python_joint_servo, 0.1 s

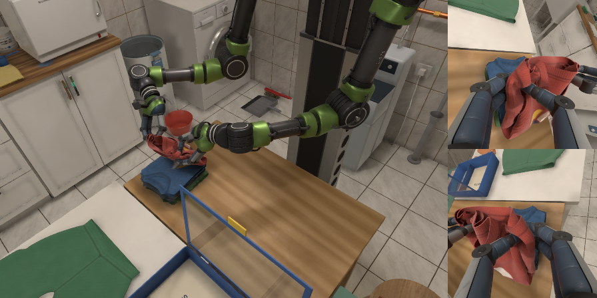R joints 32 8 90 72 -110 50, 546 -286 155, 54 45 -71, 30 -89 -34, 0, tips 0 -4 141, 12 8 145, -12 9 145. L joints -29 4 91 69 -51 68, 539 -158 156, 54 -53 -66, -30 -85 44, 0, tips 0 5 140, 12 -12 146, -12 -12 146. Torso joints 709. Base. Camera 955 486 909, -49 -52 -70, -68 73 -5
right.servo_j([0.558, 0.132, 1.569, 1.260, -1.922, 0.877])
right.gripper.move(0.000)
right.move_thumb(0.000, -0.004, 0.141)
right.move_index(0.012, 0.008, 0.145)
right.move_middle(-0.012, 0.009, 0.145)
left.servo_j([-0.510, 0.075, 1.582, 1.204, -0.884, 1.190])
left.gripper.move(0.000)
left.move_thumb(0.000, 0.005, 0.140)
left.move_index(0.012, -0.012, 0.146)
left.move_middle(-0.012, -0.012, 0.146)
torso.move(0.709)
base.move(0.000, 0.000, 0.000)

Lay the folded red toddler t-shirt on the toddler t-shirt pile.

right.servo_j([0.529, 0.205, 1.466, 1.239, -1.935, 0.966])
right.move_thumb(0.000, 0.016, 0.129)
right.move_index(0.012, -0.011, 0.135)
right.move_middle(-0.012, -0.011, 0.135)
left.servo_j([-0.474, 0.133, 1.508, 1.217, -0.944, 1.284])
left.move_thumb(0.000, -0.014, 0.129)
left.move_index(0.012, 0.010, 0.134)
left.move_middle(-0.012, 0.011, 0.135)
